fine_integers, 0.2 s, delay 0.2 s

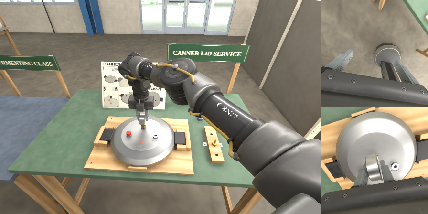R 687 -203 140, 0 0 -100, -50 -87 0, 31. L 435 367 282, 0 0 -100, 0 -100 0, 110. Base. Head -25 38. Camera 129 -36 660, 71 -33 -62, -42 -91 0
68661,-20257,14006,30361,-8052,34,3100,43476,36704,28184,31411,6,-8,11000,0,0,0,-4378,6647

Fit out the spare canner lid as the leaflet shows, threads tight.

68546,-20164,13957,30063,-9139,-38,7836,43426,36718,28182,31415,7,5,11000,-2,0,0,-4373,6647
